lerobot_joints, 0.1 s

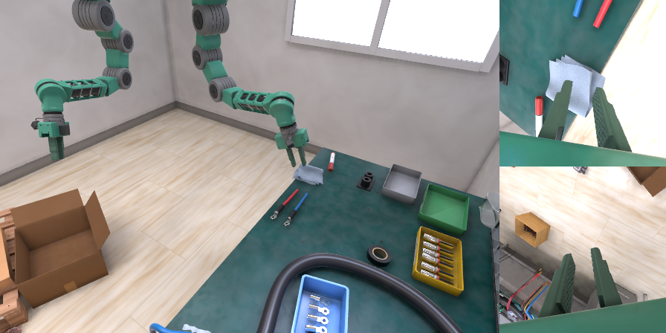R joints 13 -44 52 96 157 97 45, 416 -300 834, 42 2 -91, -91 -5 -42, 24. L joints 39 -16 49 71 140 100 -93, 394 601 825, 18 35 -92, -35 -85 -39, 30. Torso joints 282. Base. Camera 1291 404 1439, -82 1 -57, -1 100 3
{"right_j1.pos": 12.5, "right_j2.pos": -43.7, "right_j3.pos": 52.1, "right_j4.pos": 96.4, "right_j5.pos": 157.2, "right_j6.pos": 96.9, "right_j7.pos": 45.0, "right_grip.pos": 23, "left_j1.pos": 38.6, "left_j2.pos": -15.9, "left_j3.pos": 49.2, "left_j4.pos": 70.6, "left_j5.pos": 139.9, "left_j6.pos": 99.6, "left_j7.pos": -92.5, "left_grip.pos": 29, "t1.pos": 282.4, "forward.pos": 0.0, "left.pos": 0.0, "turn_left.pos": 0.0}

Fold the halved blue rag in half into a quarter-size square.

{"right_j1.pos": 12.5, "right_j2.pos": -43.7, "right_j3.pos": 52.1, "right_j4.pos": 96.4, "right_j5.pos": 157.2, "right_j6.pos": 96.9, "right_j7.pos": 45.0, "right_grip.pos": 23, "left_j1.pos": 39.1, "left_j2.pos": -18.5, "left_j3.pos": 48.9, "left_j4.pos": 72.7, "left_j5.pos": 142.7, "left_j6.pos": 95.7, "left_j7.pos": -98.2, "left_grip.pos": 29, "t1.pos": 282.4, "forward.pos": 0.0, "left.pos": 0.0, "turn_left.pos": 0.0}
